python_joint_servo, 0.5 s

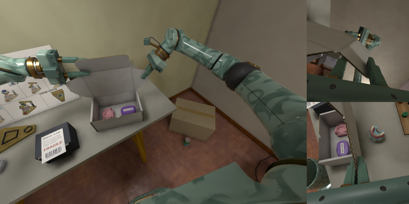R joints 79 33 -64 67 -101 91 -87, 599 -130 173, 2 67 -74, 100 -3 0, 2. L joints 98 39 -103 69 -19 67 -20, 592 98 273, 3 -98 -19, 9 -18 98, 41. Torso joints 336. Base. Camera 141 -25 519, 62 -21 -76, -32 -95 0
right.servo_j([1.384, 0.569, -1.116, 1.174, -1.765, 1.589, -1.523])
right.gripper.move(0.002)
left.servo_j([1.718, 0.685, -1.800, 1.213, -0.330, 1.173, -0.343])
left.gripper.move(0.041)
torso.move(0.336)
base.move(0.000, 0.000, 0.000)

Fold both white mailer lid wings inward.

right.servo_j([1.388, 0.563, -1.123, 1.164, -1.768, 1.597, -1.521])
right.gripper.move(0.000)
left.servo_j([1.602, 0.802, -1.670, 1.421, -0.318, 0.971, -0.649])
left.gripper.move(0.028)
torso.move(0.337)
